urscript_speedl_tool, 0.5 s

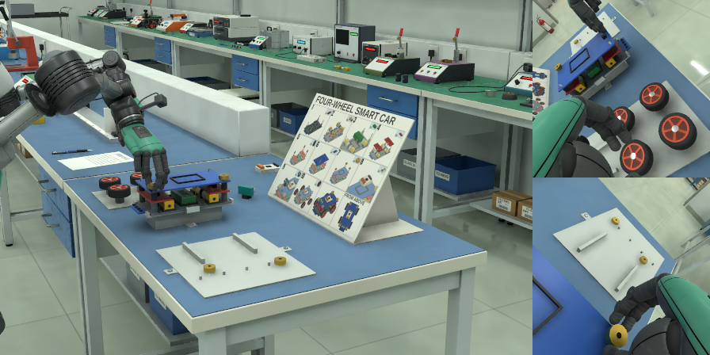R -262 469 1642, 0 100 0, 65 0 -76, 21, tips 16 29 124, 24 65 125, 6 65 125, -10 43 56, -22 42 51. L -394 446 1999, 0 100 0, -45 0 89, 31, tips 15 -23 124, 24 -70 125, 6 -70 125, -10 -40 66, -22 -39 60. Base. Camera 583, 0 27 96, 100 1 0

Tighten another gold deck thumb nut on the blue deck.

speedl(in_tool([-0.001, -0.001, 0.002, 0.01, -0.01, -2.23]), a=5) # right
rq_move(179) # right
set_thumb([-0.002, -0.007, 0.000]) # right
set_index([0.000, 0.003, 0.000]) # right
set_middle([0.000, 0.007, 0.000]) # right
set_ring([0.001, -0.004, 0.012]) # right
set_little([-0.001, -0.001, 0.007]) # right
speedl(in_tool([0.000, 0.000, 0.000, 0.00, 0.00, 0.00]), a=5) # left
rq_move(172) # left
set_thumb([0.000, 0.000, 0.000]) # left
set_index([0.000, 0.000, 0.000]) # left
set_middle([0.000, 0.000, 0.000]) # left
set_ring([0.000, 0.000, 0.000]) # left
set_little([0.000, 0.000, 0.000]) # left
set_base([0.000, 0.000, 0.000])
